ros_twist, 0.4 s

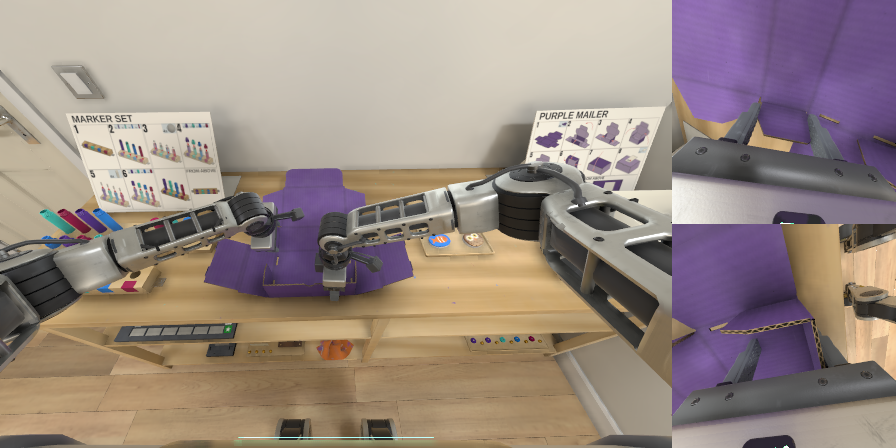R 385 1 813, 3 0 -100, -100 5 -3, 68. L 507 172 848, 43 2 -90, -90 -3 -43, 65. Base. Head 0 49. Camera 115 0 1342, 66 0 -75, 0 -100 0

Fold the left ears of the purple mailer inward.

right_twist: {linear: {x: 0.000, y: 0.000, z: 0.000}, angular: {x: 0.00, y: 0.00, z: 0.00}}
right_gripper: {position: 0.069}
left_twist: {linear: {x: -0.014, y: -0.003, z: 0.005}, angular: {x: 0.00, y: -0.29, z: 0.00}}
left_gripper: {position: 0.055}
cmd_vel: {linear: {x: 0.000, y: 0.000}, angular: {z: 0.000}}
head: {pan: 0.00, tilt: 0.00}
